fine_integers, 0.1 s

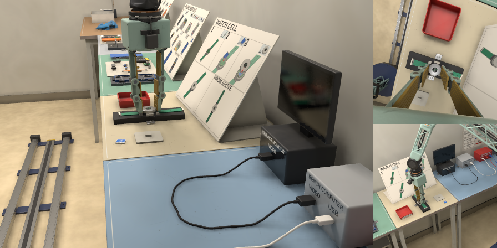R 540 546 49, 0 0 -100, 98 19 0, 42. Base. Camera 419 -565 414, 19 91 -36, 98 -21 0
53952,54622,4896,-20032,-24181,39,4230,0,0,0

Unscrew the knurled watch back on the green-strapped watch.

53954,54620,4891,-15292,-27431,42,3354,-1,-5,-1
